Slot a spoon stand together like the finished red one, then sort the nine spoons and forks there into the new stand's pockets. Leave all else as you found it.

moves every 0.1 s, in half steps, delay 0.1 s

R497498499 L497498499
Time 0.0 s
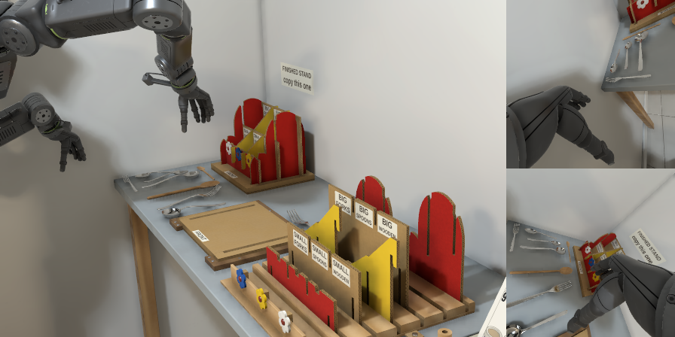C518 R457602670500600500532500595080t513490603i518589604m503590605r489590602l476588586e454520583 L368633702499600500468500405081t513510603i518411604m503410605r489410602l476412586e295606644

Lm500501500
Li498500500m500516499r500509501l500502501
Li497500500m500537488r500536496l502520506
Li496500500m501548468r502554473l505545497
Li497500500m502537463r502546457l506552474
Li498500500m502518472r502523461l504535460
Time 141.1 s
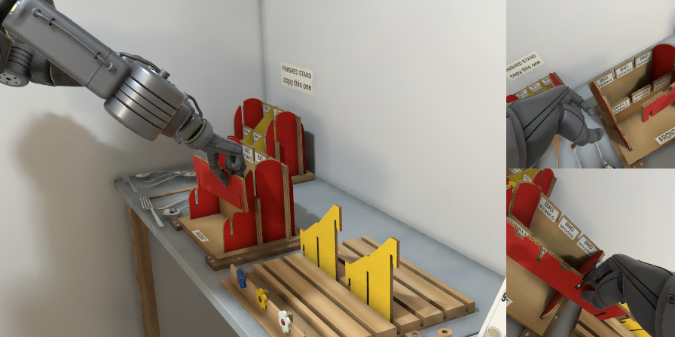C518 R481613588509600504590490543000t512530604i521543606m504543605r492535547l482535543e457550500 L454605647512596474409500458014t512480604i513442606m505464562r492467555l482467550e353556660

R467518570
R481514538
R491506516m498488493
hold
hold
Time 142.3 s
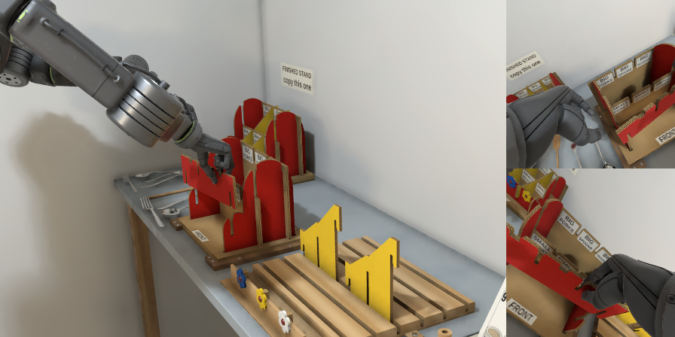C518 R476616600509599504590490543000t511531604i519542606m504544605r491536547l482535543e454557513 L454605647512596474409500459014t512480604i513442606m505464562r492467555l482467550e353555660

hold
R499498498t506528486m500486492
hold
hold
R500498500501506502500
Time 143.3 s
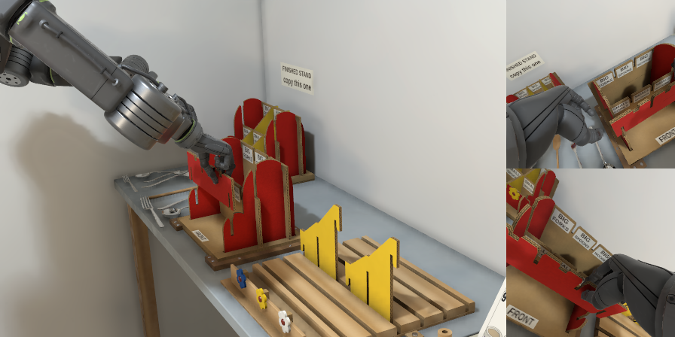C518 R476616600508600506593491535000t512531604i520542606m506544605r491536547l482535543e453558514 L454605647512596474409500459014t512480604i513442606m505464562r492467555l482467550e353556660

hold
hold
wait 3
L503510489
R497500499500502500500 L506520479
L509530472
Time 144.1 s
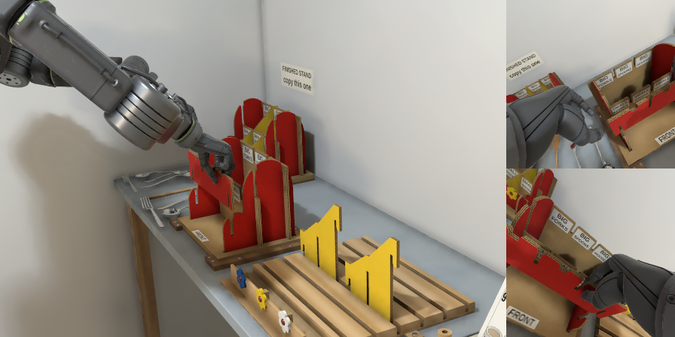C518 R476616600508600506594491533000t512531604i520542606m506544605r491536547l482535543e453558515 L455606646512596473409500459014t512480604i513442606m505464562r492467555l482467550e353556660

L511530471
L510528473
L507522477
L503514484
R497498499 L499506492
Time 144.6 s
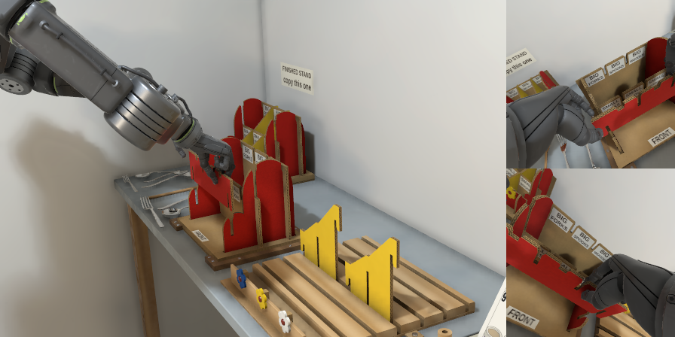C518 R476616600507600506594491532000t512531604i520542606m506544605r491536547l482535543e453558515 L457612641512596474409500459014t512480604i513442606m505464562r492467555l482467550e356559655

hold
Lt500498500i500504500
Lt500496500i500506500
Lt500496500i500506500
Lt500496500i500506500
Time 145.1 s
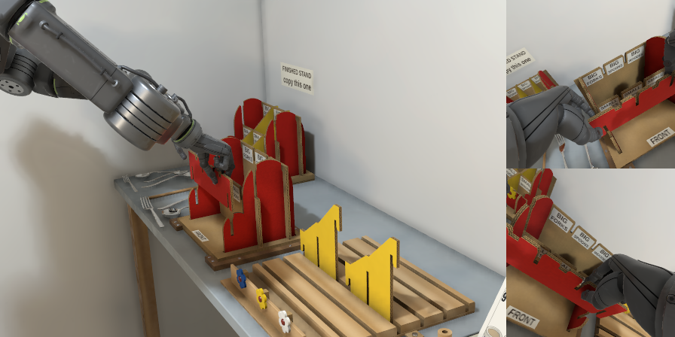C518 R476616600507600506594491532000t512531604i520542606m506544605r491536547l482535543e453558515 L457613640512596474409500459010t512477604i513445606m505464562r492467555l482467550e356560654

Lt500496500i500506500
Lt500496500i501507500
Rt506528486i495483492 Lt500496500i501507499
Lt500496500i501507499
Lt500496500
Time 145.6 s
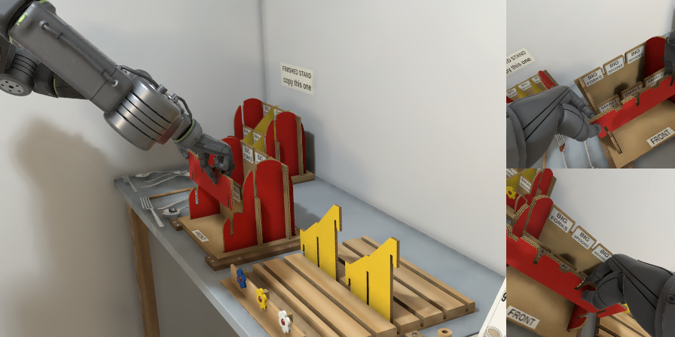C518 R476616600507600506594491532000t512530604i520542606m506544605r491536547l482535543e453558515 L457613640512596474409500459000t513472604i514454606m505464562r492467555l482467550e356560655

Lt501495498i501505498
Lt502484494i503516493m501500498r500499498l500499499
Lt503474487i505525485m501500497r500500497l500500498
Lt504471485i506527483l501500498
Li506528483m500500497r500500498l501500498
Lm500500497r500500498l501500498
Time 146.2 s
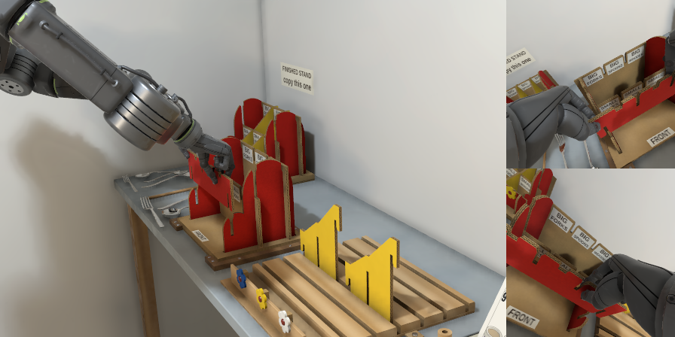C518 R476616600507600506594491532000t512530604i521542606m506544605r491536547l482535543e453558515 L457613640512596474409500458000t513469604i514457605m506464559r492467552l482467548e356560655

Lr500500498
Lt503473486m500500497r500500498l500500498
Rt507529485m498486491
Lm500500497r500500498l500500498
hold
L499498498
Lm500499499r499499499l500499499
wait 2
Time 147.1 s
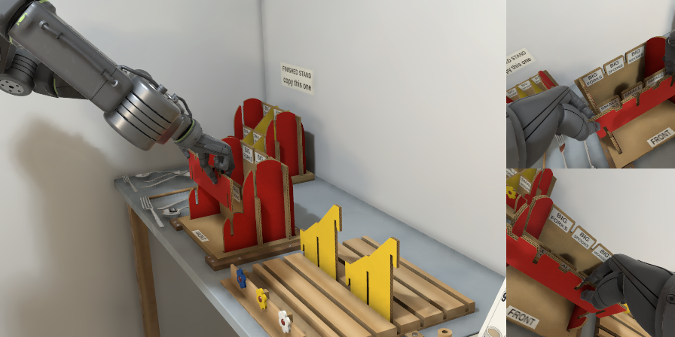C518 R476616600507600506594491532000t513530604i521542606m506544605r491536547l482535543e453558515 L457613640512596474409500458000t513469604i514457605m506463553r491466548l482466544e356560654

R499498498499502498500 L499500498
R499500498 L501502497499502498500r500499499l500499499
R499500498499502498500 L501504497
R497504499 L502506499499502498500
R497518499 L499520498
R498536501 L499536498
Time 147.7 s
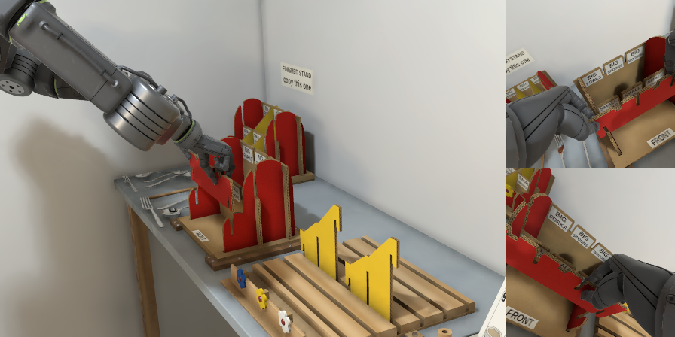C518 R476617600508600505594490531000t513530604i521542606m506544605r491536547l482535543e453559515 L458614640513595473409501459000t513469604i514457605m506463553r491465547l482465543e357560654

R498550501e489510516 L497550499
R498558501e487512517 L497558499
R497564499e484516520 L497564499
R497568499e478520522 L497570499
R497568499e477520525 L499568496
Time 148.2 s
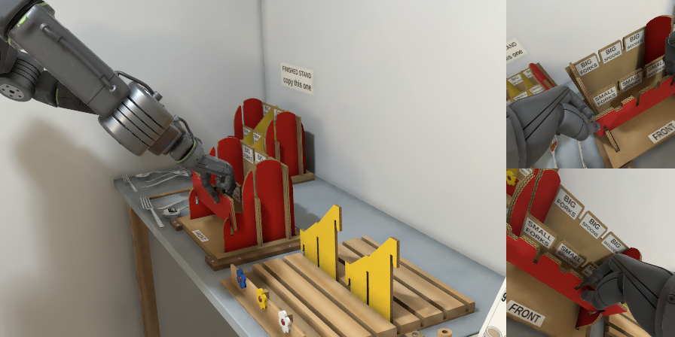C518 R476629600508600505594490531000t513530604i521542605m506544605r491536547l482535543e450561518 L458626640513595473409501460000t512469604i514457605m506463553r491465547l482465543e358562651

R498560501e479516524 L497562499
R497548499e484514520 L499548498
R499532498 L499534498
R499518498
hold
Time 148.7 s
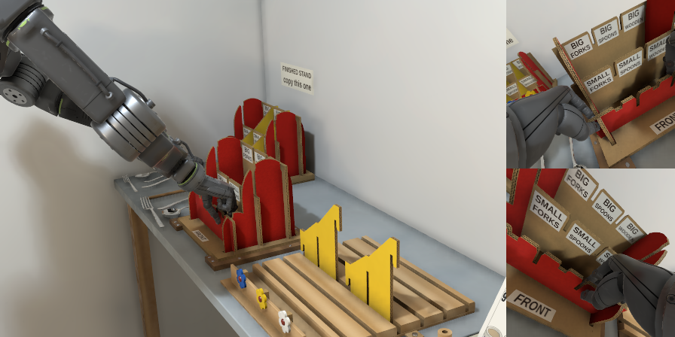C518 R476640600508600505594490531000t513530604i521542606m506544605r491536547l482535543e446565522 L458637641513595473409501460000t513469604i514457605m506463553r491465547l482465543e362565646

L499502498
L499502498
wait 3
R500500500t504516494i497492497m499493496 L499500498t502485495i503515493r500499500
Rt501500500i500501500m500499500 Lt499500500i500501500r500500499
Rt500499500m500501500 L499498498t500501500i500499500r500501500
Rt500499500i500502501m500502500 Lt500501500i500498500r500501500
R497500499t500499500i500503501m500502500 Lt500501499i500498499
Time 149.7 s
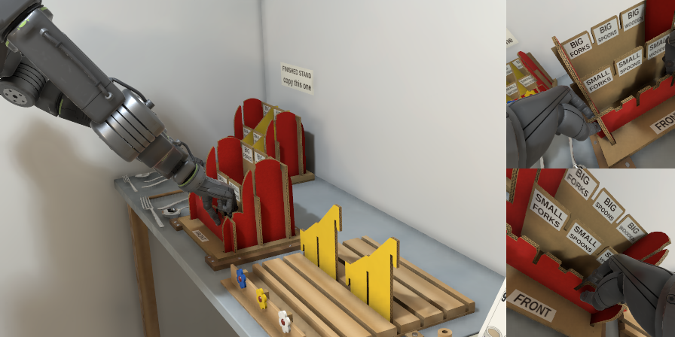C518 R476640600508599505594490531002t513529604i521542606m506544605r491536547l482535543e445565522 L458637641513595473409501460000t512471604i514456606m506463553r492465547l482465543e362565645

Rt501499500i500504501m500503500 Lt500502500i500497500
Rt501493500i500513499m500509500r500498502l500500502 Lt500508500i499488500m500500502r500500503l500500502
Rt500488500i500513499m500513500r500498503l500499503 Lt500510501i498485500m500501506l500501502
Rt500491500i500514499r500498506l501498505 Lt500506500i498485499m500500505r500501506l500502505
Rt500497500m499507500 Lt500502500i499492499m500500503l500501503
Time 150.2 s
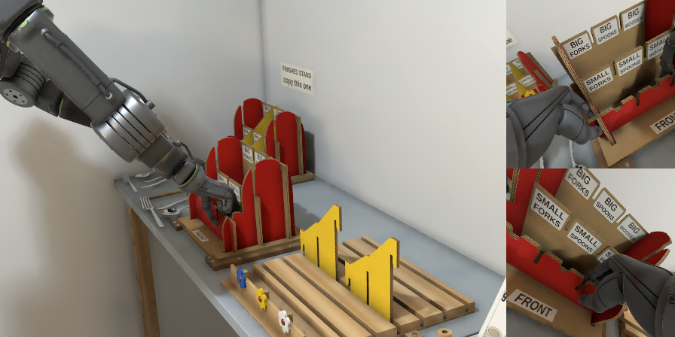C518 R476641600508599505594490531017t513522604i520551606m506553605r491535549l481534544e445565522 L458638641513595473409501460010t512478604i513446605m506463555r492466549l482465544e362565645

Rt500501500l500500503 Lt500499500i500500501m500500502r500500503
R499492498r500500502l500500501 L496496501m500500504r500500502l501500501
R497466499l500500501 L489480512i500504501r500500502l501500501
R494436496r500500502l501500501 L483462525m499500502
R487408481 L481454532m499500501l500500501
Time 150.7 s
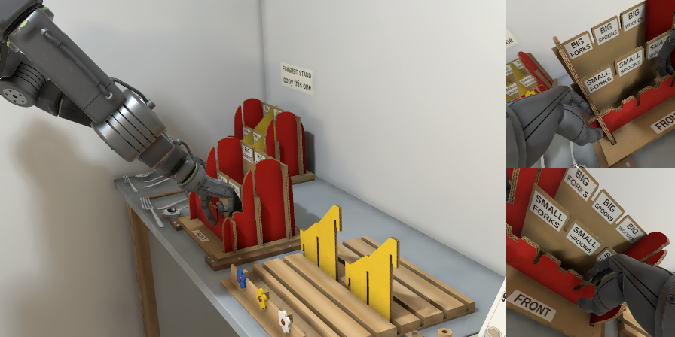C518 R476639600509599505594490531028t513519604i520560606m505560605r491534554l482533549e446565521 L458637641513595473409501460015t512479604i512441606m506463561r492467554l482467548e362565646

R480396465499498498500l500500501e533470442 L482456529503498501500l500500501
R478414448496488493500l500500501 L487470519l500500501
R483444436492478488500 Ll500500501
R497474429488468483500 L498496501500500500500
R511490427485464480500 L499498498
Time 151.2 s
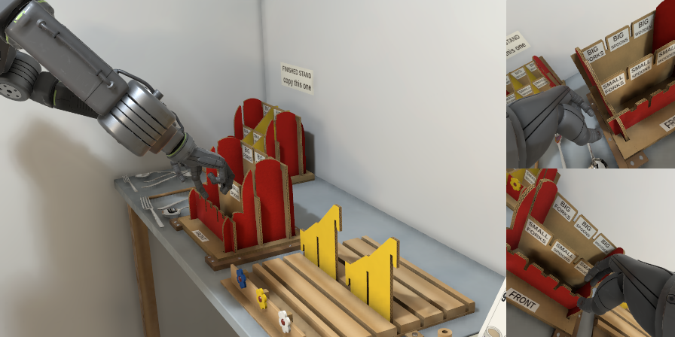C518 R473620592512599504592487537028t513519604i520560606m505560605r491534555l482533550e452559508 L454629647513596474409501459014t512479604i512442606m505463562r492467555l482467549e356562652

R533498421482466479500 Ll500500501
R553500419480472479500e518454439
R576498419479482482500e520452453
R593492426478490484500e521454468
R605486435477500489500e520462483
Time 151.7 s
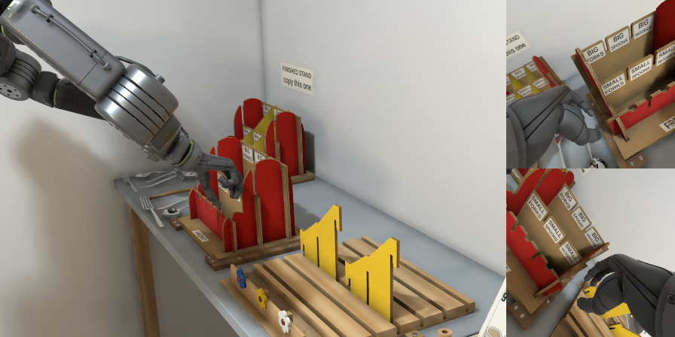C518 R482619575527596496578480559028t513519604i520560606m505560605r491534555l482533550e456550494 L455629647513596474409501459014t512479604i512442606m505463562r492467555l482467550e357562652

R612480443476508491500e522466497
R614474451477514493500e524470509
R616470455477518495500
R617468459478522499500
R614472464478524499500
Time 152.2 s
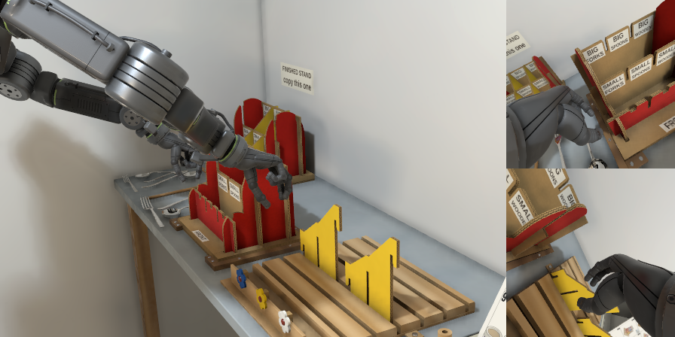C518 R508615562533592477580486558028t513519604i520560606m505560605r491534555l482533550e460542492 L455629647512596474409501459014t512479604i512442606m505463562r492467555l482467550e357562652

R595494468483520499500
R569518473487514500500
R537522483494508500500
R515514493
hold
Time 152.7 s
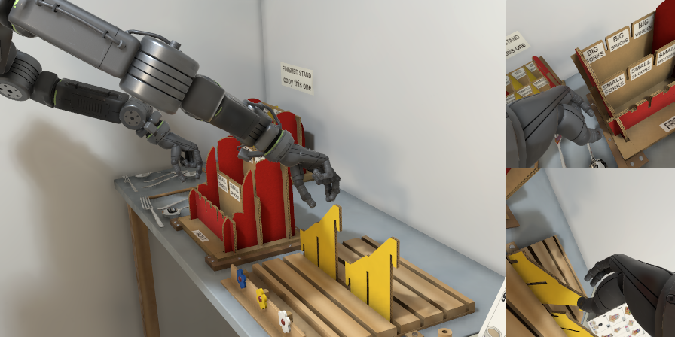C518 R527615555528588462587493548028t513519604i520560606m505560605r491534555l482533550e463541500 L455629647512596474409501459014t512479604i512442606m505463562r492467555l482467550e356562652

R496500499
hold
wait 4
R496498501
hold
hold
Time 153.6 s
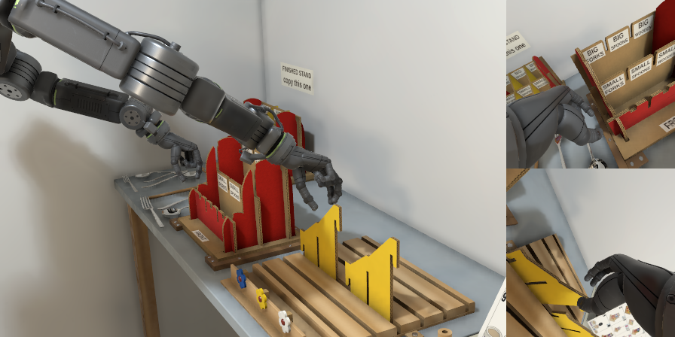C518 R528615555528588462588492548028t513519604i520560606m505560605r491534555l482533550e463542501 L455629647512596474409501459014t512479604i512442606m505463562r492467555l482467550e356562652

R499512498
R501526496
R503536495
R502538493t500503500i500496500m500497500
R502534493t500505500i500494500m500495500
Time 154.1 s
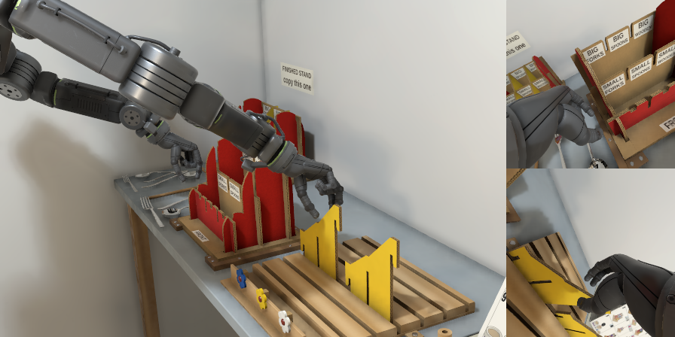C518 R528620554528588462588493548028t513519604i520560606m505560605r491534555l482533550e462544502 L455629647512596474409501459014t512479604i512442606m505463562r492467555l482467550e356562652

R500530494i500493500
R499518496t500504500i499493500m500495500
R499508498t500504500i499493500m500495500
Rt500504500i500493499m500495500e503496509
Rt500504500i500493499m500495500
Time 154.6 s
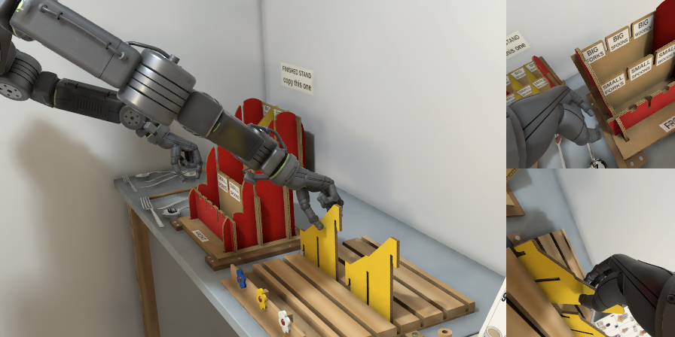C518 R529626553528588462588492548013t513525604i520550606m505552605r491534555l482533550e461547505 L455629647512596474409501459014t512479604i512442606m505463562r492467555l482467550e356562652

Rt500504500i500494500m500495500
Rt500504500i500495500m500495500
Rt500505500i500497500m500495500
Rt499500500i500500499m500495500
Rt500507498i498494498m500498499
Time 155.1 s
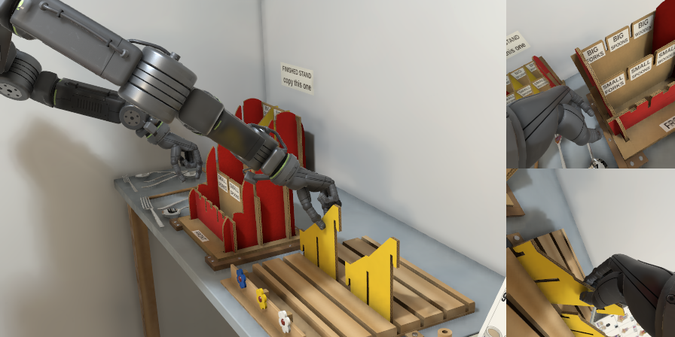C518 R529625553528588462588492548003t513529605i521545606m505545605r491534555l482533550e462546505 L455629647512596474409501459014t512479604i512442606m505463562r492467555l482467550e357562652

Rt502519492i497489495m499494495r500500498l501500498
Rt504529485i496484493m499490492
Rt504530484i495483492m499488492r500500497
Rt504529485l501500498
Rt504527486i496482491r500500498
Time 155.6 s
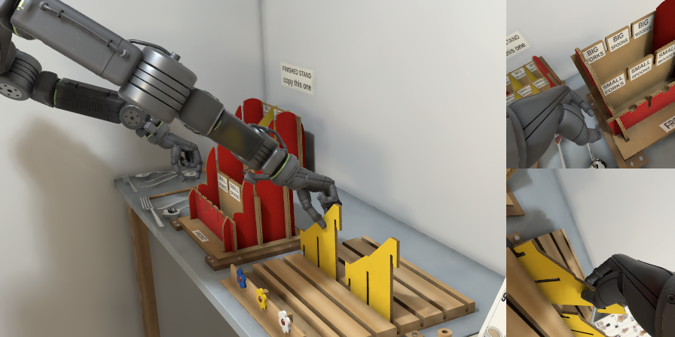C518 R529626553528588462588492548000t513532604i520544606m505544604r491534553l482533548e462546505 L455629647512596474409501459014t512479604i512442606m505463562r492467555l482467550e357562652

Rr500500498l500500498
R496494499m499488494r500500498l500500498 L496494499500502500500
R496476501 L490466501501508497500
R496454501499498498500t503528486r500500498l500500498 L484434501504518494500
R495432504499488498500 L475400502505526490500
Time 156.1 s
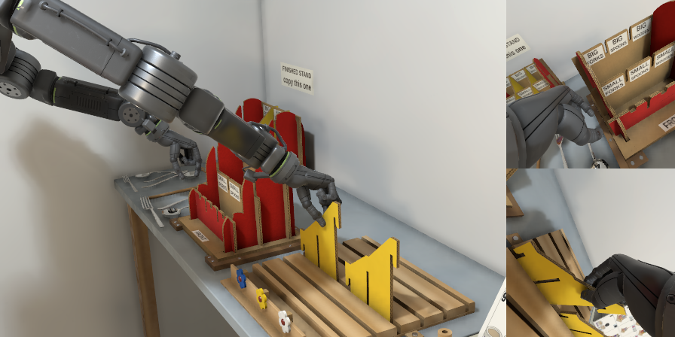C518 R529624553528588462588492548000t513531604i521543606m503544604r491534551l482533546e462545505 L454628647512596474408501460014t512479604i512442606m505463562r492467555l482467550e356561653

R491418505501474497500 L469380502507532489500e460440568
R488410508502462499500i495483492m502489493r500501498l500501499 L467368503507534489500
R487410511502458499500 L467366503505536490500
R487410513502454499500 L468364500505536490500
R487410511502454499500 L468366500507538489500
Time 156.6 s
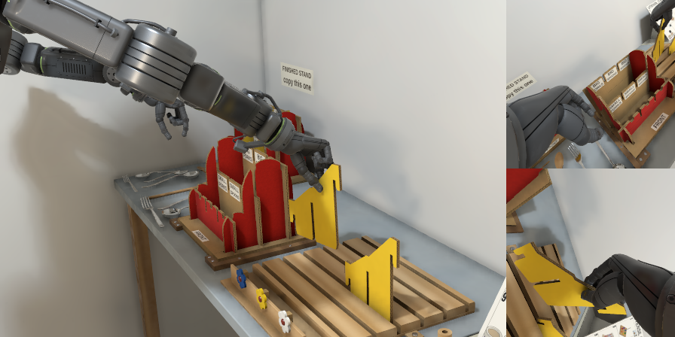C518 R527605555537588470574491566000t512531604i519544606m503544604r492534548l482534544e464536493 L448599648514596477402511485014t512479604i512442606m505463562r492467555l482467550e346549666

R487410511502454499500e501438453 L469368496508540487500
R489408510502454499500i496482491r500501499l500501499 L472374491510542486500
R489408512503454497500 L475390483514542485500
R487410513504454499500 L481408475516540484500
R485416518502454499500 L487430467518540484500
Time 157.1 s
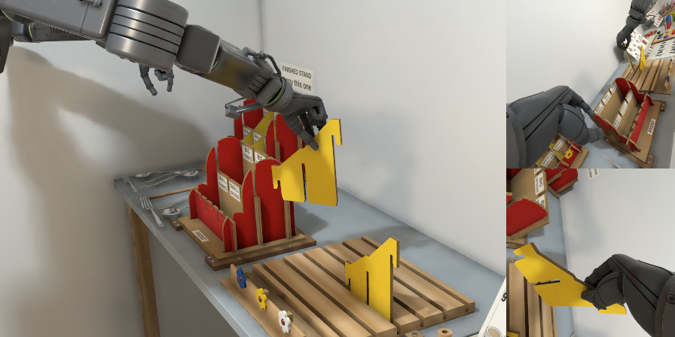C518 R525586559546588486547489588000t512531604i519543606m503544604r492535547l481535543e464523482 L443572646517597481404521516014t512479604i512442606m505463562r492467555l482467550e340534675

R481424525502454499500 L491446461520540483500
R471440539502454499500 L495462455521538482500
R462454551502454499500 L497476453521538482500
R453470567500454500500 L501488451523536482500
R446480577500452500500 L502498451523536482500
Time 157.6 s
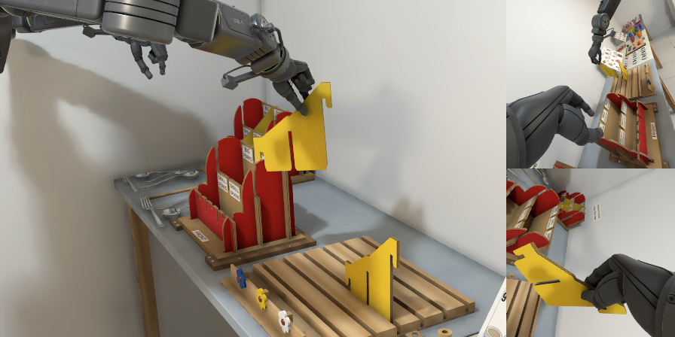C518 R520572567548587504513488598000t512531604i519543606m503544604r492535547l481535543e463514479 L442562637526596490416527548014t512479604i512442606m505463562r492467555l482467550e341531676

R441486581500452500500e525486542 L507514451526534483500
R440488584500454500500 L511532452528534484500e535514492
R441488581500454500500 L518552452531532485500
R441488583500454500500 L522568453531532485500
R439490588500456500500t503528486i496482491r500501500 L526588453533530487500
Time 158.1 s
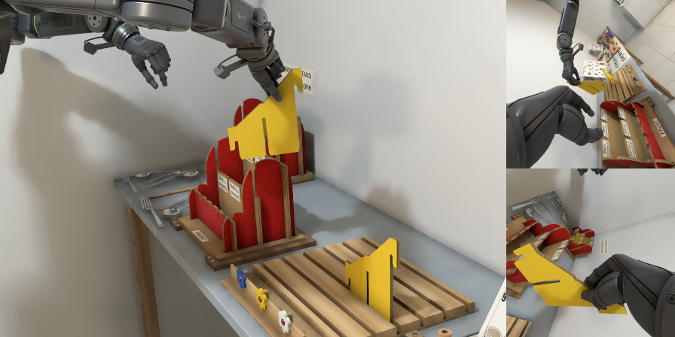C518 R507569586544588520478489597000t512531604i519543606m503544604r492535547l481535543e468512487 L445569627536593503436523573014t512479604i512442606m505463562r492467555l482467550e347534675

R436492598501460502500 L529604454535528486500
R437494608503470501500 L532614458536526488500
R440498615502482499500 L531618460534524489500
R441502619e517502608 L527600468528518490500
R443506618500498500500e512496610 L519578475523514492500
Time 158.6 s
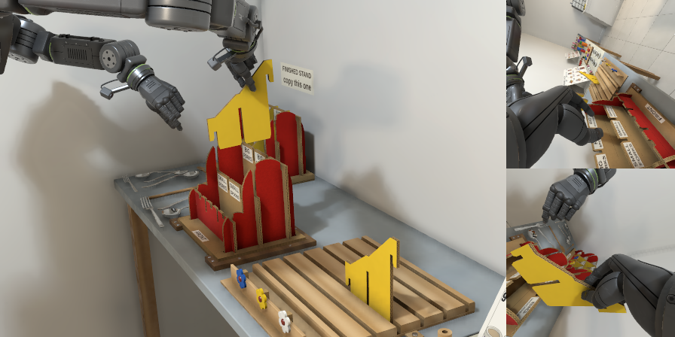C518 R494568609538588530455488589000t512531604i520543606m503544604r492536547l481535543e473514503 L453592618546587518454506589014t512479604i512442606m505463562r492467555l482467550e358544667

R447522611 L510544486
R454544596 L502520493508504497500
R471578565
R487600532
R501600508
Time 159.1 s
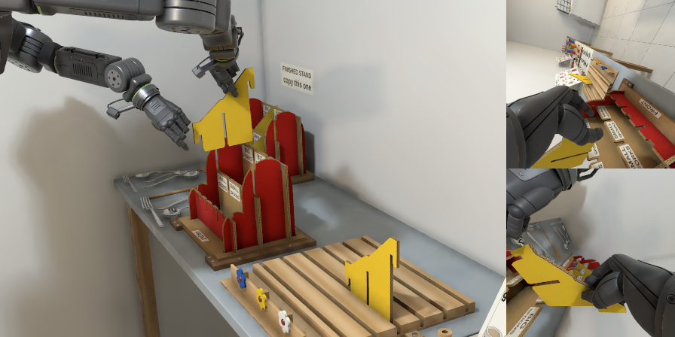C518 R485578630537588530455489589000t512531604i520543606m503544604r492536547l481535543e473517525 L456600616550584523459500591014t512479604i512442606m505463562r492467555l482467550e362548663

R506580498
R505548496i495481490
hold
hold
hold
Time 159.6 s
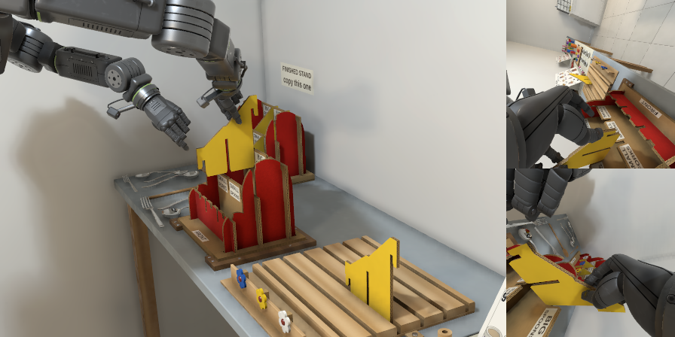C518 R486591631537588530455488589000t511531604i520543606m503544604r492536547l481535543e471526530 L456600616550584523459500591014t512479604i512442606m505463562r492467555l482467550e362548663

hold
hold
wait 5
R495498497500502500500 L515504508
R494498496500504500500e501494504 L535508518
R494498496502504499500e502492499 L550512523
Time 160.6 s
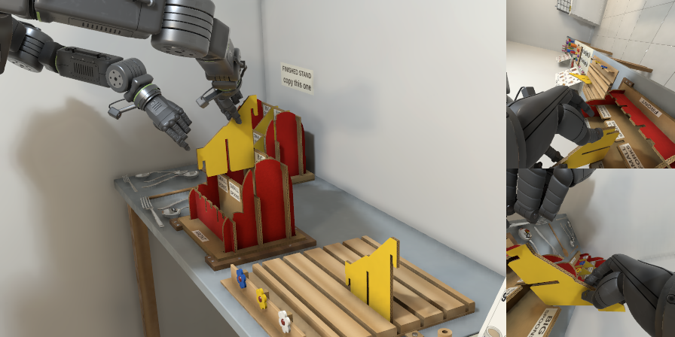C518 R486591631537588530456488589000t511531604i520543606m503544604r492536547l481535543e471526529 L457601617550584523459500591014t512479604i512442606m505463562r492467555l482467550e363548663

R497498497502504499500 L553512525
L548512524
R495498497 L543508521499498498500
L525504513
L510502505
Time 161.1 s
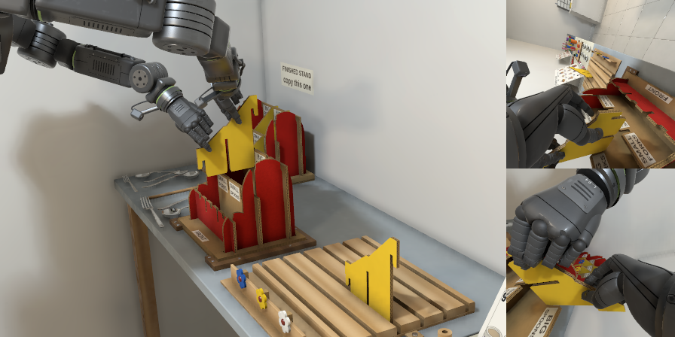C518 R486591630538587530458488590000t511531604i520543606m503544604r492536547l481535543e471525529 L468604622550584522459500591014t512479604i512442606m505463562r492467555l482467550e371546660

hold
L497498499t500497500i500504500
Lt500495500i500506500
Li500506500
Lt500496500i501507500
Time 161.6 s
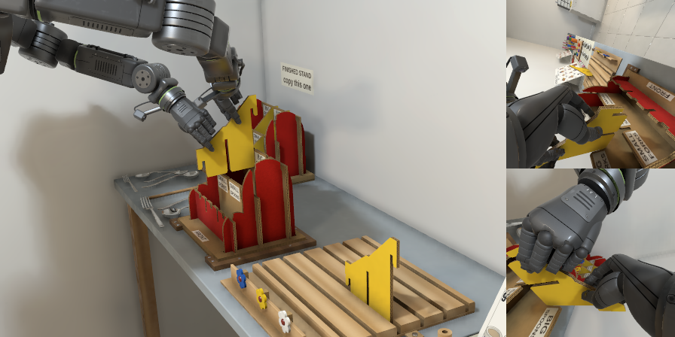C518 R486591630538587530458488590000t511531604i520543606m503544604r492536547l481535543e471526529 L469604623550584522458500591009t512476604i513446606m505463562r492467555l482467550e372546660

Ri495481489 Lt500496500i501507500
Lt500496500i501507500
Lt500496500i501507499
Lt500495500
Lt500495500i500502499
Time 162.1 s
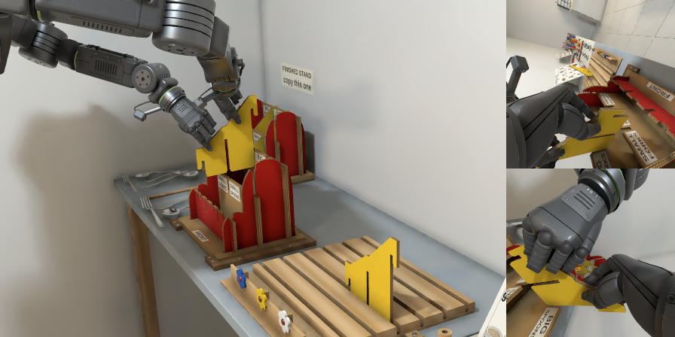C518 R486591630538587530458488590000t511531604i519543605m503544604r492536547l481535543e471526529 L469604623550584522458500591000t513471605i514455606m505463562r492467555l482467550e372546660

Lt501490496i502512495m500500499l500500499
Lt502479491i504523489m501500497r500500498l500500498
Lt504472484i507531481l501500498
Lt504472485i507530482m500500497r500500497l501500498
Lm500500497l501499498
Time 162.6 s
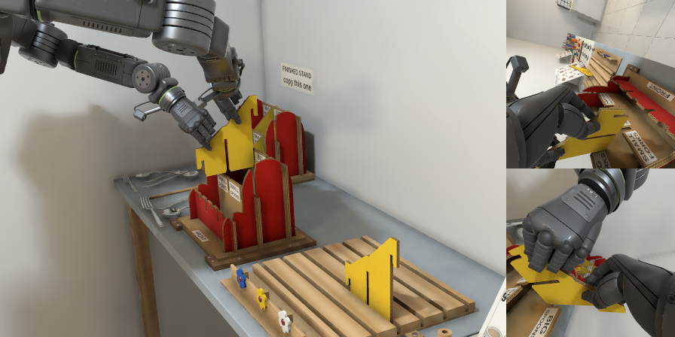C518 R486591630538587530458488590000t511531604i519543605m503544604r492536547l481535543e471526529 L469604623550584522458500591000t513468604i514456605m506463560r492467553l482467548e372546660

Lr500500498
R497500499498500501500 L497498499498500501500m500500497r500500498l500500498
R497500499496500501500 L497500497496500501500
R496500501494500502500 Lm500500498r500500498l500500498
R496504501 L497502499496500501500m500500498r500500498
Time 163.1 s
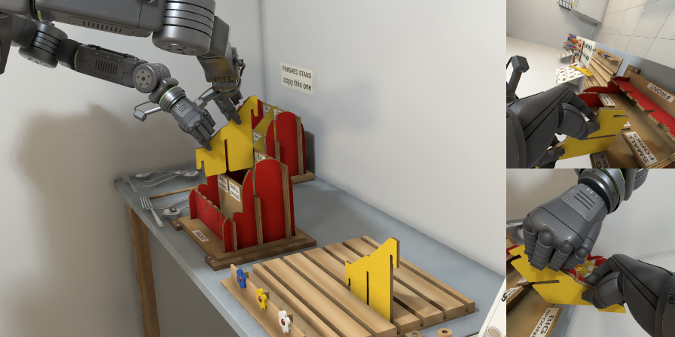C518 R486592630537588529458488590000t511531604i519543605m503544604r492536547l481535543e471525529 L469604622549584521458502591000t513468604i514456605m505463556r492467551l482466546e372546660

R498518501 L499518498
R499536498498500501500 L500536500m500499498r500499498l500500498
R497550499 L499552498
R499558498 L498558501
R497562499 L497562499
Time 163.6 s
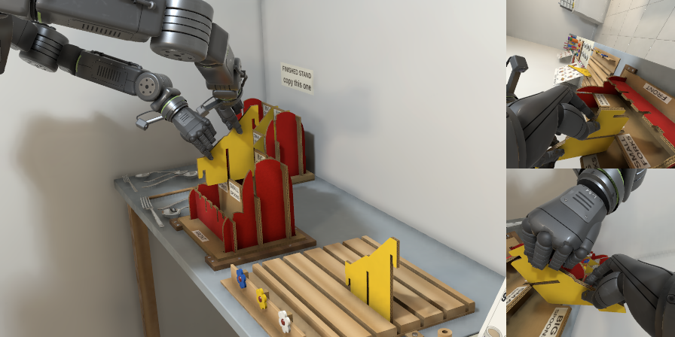C518 R486598630537589527458490590000t511531604i519543605m503544604r492536547l481535543e470528532 L470611622549585520458503591000t513468604i514456605m505462553r492466548l482466543e373548657

R497562499 L498564501
R497562499 L497562499r499499499l500499500
R497560499 L498560501
R497556499 L497556499
R497550499 L497552499503498501500
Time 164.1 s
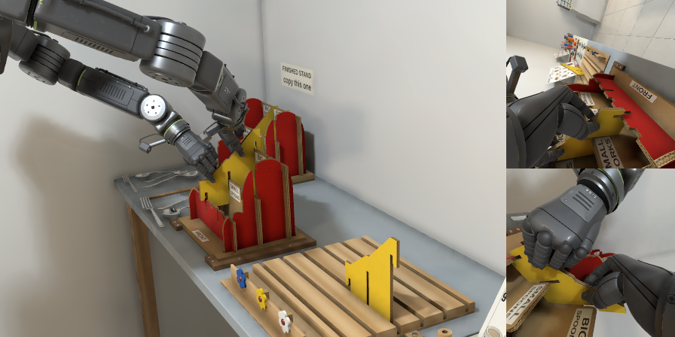C518 R486612631537589527458490590000t511531604i519543605m503544604r492536547l481535543e465539535 L470625623549585519459503591000t512468604i514456605m505462553r491465547l482465543e375554651

R497546499 L497546499
R497540499 L498540501
R497534499 L498534501
R497526499 L498526501
R497516499t504529485i495480489m501489494 L498516501
